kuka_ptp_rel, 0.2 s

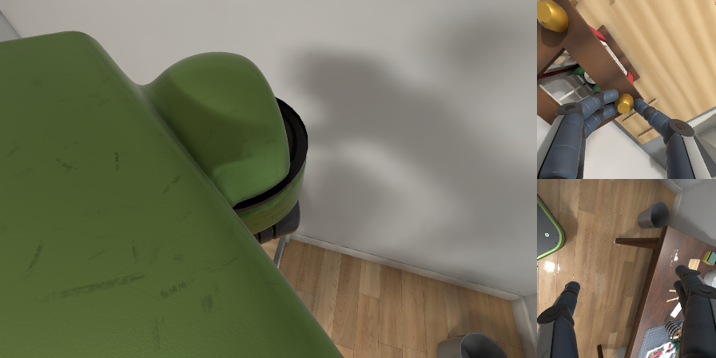R joints 21 -21 111 0 -105 -1, 339 -316 111, 40 -15 -90, 85 -31 43, 126, tips 0 -75 146, 12 74 147, -12 74 147. L joints 89 38 53 -37 -94 -85, 32 822 212, 5 1 -100, -99 -9 -5, 20, tips 0 17 146, 12 -20 147, -12 -20 147. Torso joints 842. Base. Head 68 55. Camera 59 70 998, 22 54 -82, 93 -38 0

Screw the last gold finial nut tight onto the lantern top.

R: PTP_REL {A1 0.06, A2 0.07, A3 -0.07, A4 0.00, A5 -0.02, A6 -0.06}
L: PTP_REL {A1 0.10, A2 1.31, A3 -2.48, A4 1.10, A5 -2.11, A6 5.15}
L: GRIP(5.0)
L: SET_thumb({thumb_x 0.0, thumb_y -0.7, thumb_z -2.3})
L: SET_index({index_x 0.0, index_y 3.8, index_z -1.3})
L: SET_middle({middle_x 0.0, middle_y 3.4, middle_z -1.9})
